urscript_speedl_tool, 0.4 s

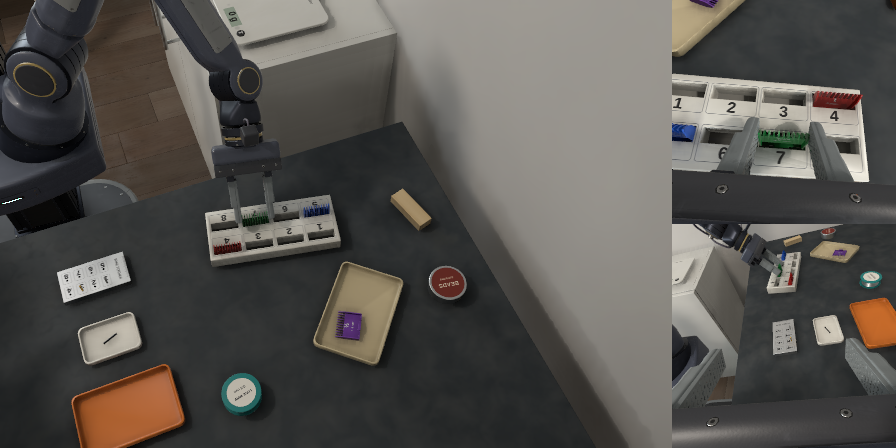R -554 772 385, 80 47 38, 37 11 -92, 110. L -100 968 609, 13 72 -68, -98 -1 -20, 44. Camera 1016, 4 85 52, 100 -4 0

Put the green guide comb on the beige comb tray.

speedl(in_tool([0.000, 0.000, 0.000, 0.00, 0.00, 0.00]), a=5) # right
rq_move(0) # right
speedl(in_tool([0.091, -0.025, -0.057, 0.05, 0.00, -0.05]), a=5) # left
rq_move(167) # left
